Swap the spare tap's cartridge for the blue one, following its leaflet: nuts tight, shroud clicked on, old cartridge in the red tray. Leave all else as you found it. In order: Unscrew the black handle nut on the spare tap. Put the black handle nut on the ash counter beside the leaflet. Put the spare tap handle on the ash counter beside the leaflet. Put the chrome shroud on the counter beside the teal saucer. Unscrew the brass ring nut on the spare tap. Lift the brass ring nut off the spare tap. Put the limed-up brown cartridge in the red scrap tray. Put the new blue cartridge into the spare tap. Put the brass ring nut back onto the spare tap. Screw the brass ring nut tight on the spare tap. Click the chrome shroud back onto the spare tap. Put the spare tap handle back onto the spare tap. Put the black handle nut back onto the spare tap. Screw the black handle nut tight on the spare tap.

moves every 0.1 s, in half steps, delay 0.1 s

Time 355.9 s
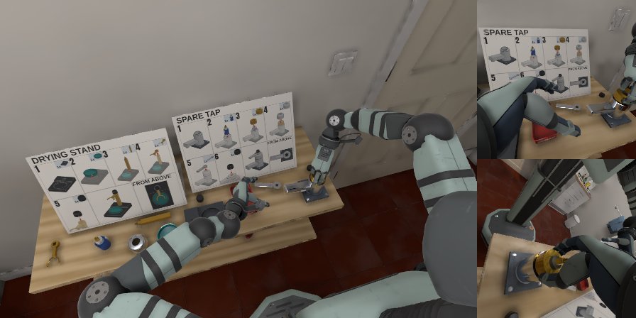C556 R562700368500600500477500403044t513511604i521567605m506568605r491536547e591616341 L510685346570564530539500408080t513507604i520415605m505414605r492466555e432640264

R503498502501394498500
R504500501504396498500
R503498500504400498500
R503498500502416497500e421512469
R503500500501438498500
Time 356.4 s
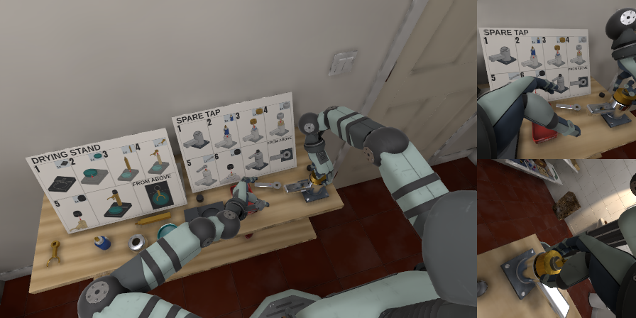C556 R562700368499600500566500425044t511511604i521567605m506568605r491536547e571621336 L510685346571564530539500408080t513507604i520415605m505414605r492466555e432640264

R503498500501468498500e464506482
Rt503522496
R504498498
hold
hold
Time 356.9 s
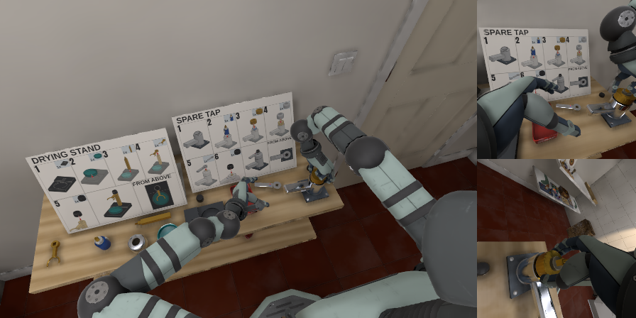C556 R562700368500600500580500440044t511511604i521566605m506568605r491536547e566621333 L510685346570564530539500408080t513507604i520415605m505414605r492466555e432640265

R504498498500502500500t502514498i499492499m500492498
R504498498500510500500t500503500i500498500m500498500
R501500498502532501500t500499500i500501500m500501500
R501500498502558501500
R501500498500582503500t501499500i500501500
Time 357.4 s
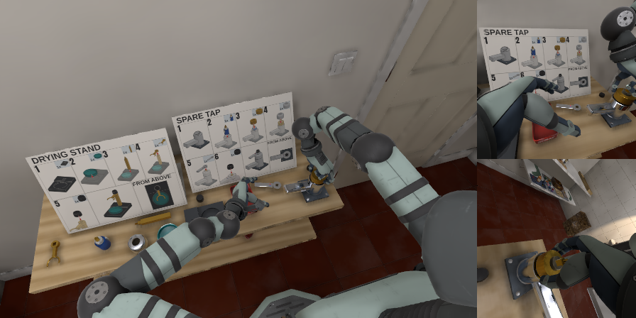C556 R562700368501600500563500423047t510510604i521569605m506570605r491536547e573620336 L510685346571564530539500408080t513507604i520415605m505414605r492466555e432640264

R502500497499600502500m499500500
R501498496499606502500t500496500i499503500m500503500
R500496497500606503500t501493500i499506500m500506500r500499503
R501498498499608502500t501495500i499506500r500498505
R502498497499608502500i499503500m500502500r501498506
